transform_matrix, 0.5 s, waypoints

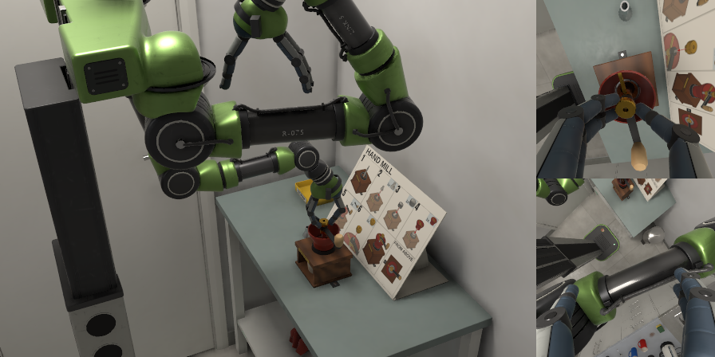R 245 -233 1625, 5 1 -100, 84 -54 4, 126, tips 0 -75 146, 12 74 147, -12 74 147. L 560 159 965, -5 1 -100, 95 -32 -5, 20, tips 0 21 145, 12 -17 147, -12 -16 147. Base. Camera -143 -1225 2103, 30 79 -54, 92 -38 -4
right matrix: 0.539 0.840 0.055 0.245 0.841 -0.541 0.014 -0.233 0.041 0.039 -0.998 1.625; gripper: 0.126; thumb: 0.000 -0.075 0.146; index: 0.012 0.074 0.147; middle: -0.012 0.074 0.147
left matrix: 0.319 0.946 -0.051 0.560 0.948 -0.319 0.012 0.159 -0.004 -0.052 -0.999 0.965; gripper: 0.020; thumb: 0.000 0.021 0.145; index: 0.012 -0.017 0.147; middle: -0.012 -0.016 0.147
base: 0.000 0.000 0.000

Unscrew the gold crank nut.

right matrix: 0.539 0.841 0.055 0.246 0.841 -0.540 0.013 -0.233 0.041 0.039 -0.998 1.625
left matrix: 0.958 0.285 -0.015 0.560 0.286 -0.957 0.057 0.158 0.002 -0.059 -0.998 0.966; gripper: 0.029; thumb: 0.000 0.025 0.145; index: 0.012 -0.021 0.147; middle: -0.012 -0.020 0.147
base: 0.000 0.001 0.000
